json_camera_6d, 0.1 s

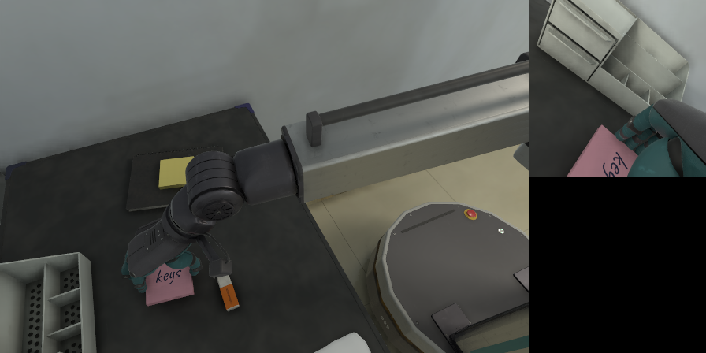R -165 170 520, 1 60 80, -96 22 -16, 71, tips 15 4 122, 21 90 122, 4 90 123, -13 90 119, -28 85 105. Camera 1299, 0 -60 -80
{"arm": {"position": [-0.165, 0.170, 0.520], "rotation": [0.278, 0.764, -0.582, -0.961, 0.224, -0.164], "gripper": 0.071, "thumb": [0.015, 0.004, 0.122], "index": [0.021, 0.090, 0.122], "middle": [0.004, 0.090, 0.123], "ring": [-0.013, 0.090, 0.119], "little": [-0.028, 0.085, 0.105]}}

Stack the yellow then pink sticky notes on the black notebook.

{"arm": {"position": [-0.169, 0.129, 0.534], "rotation": [0.252, 0.771, -0.585, -0.968, 0.205, -0.148], "gripper": 0.056, "thumb": [0.016, 0.021, 0.121], "index": [0.021, 0.082, 0.123], "middle": [0.004, 0.083, 0.123], "ring": [-0.013, 0.089, 0.120], "little": [-0.028, 0.085, 0.105]}}
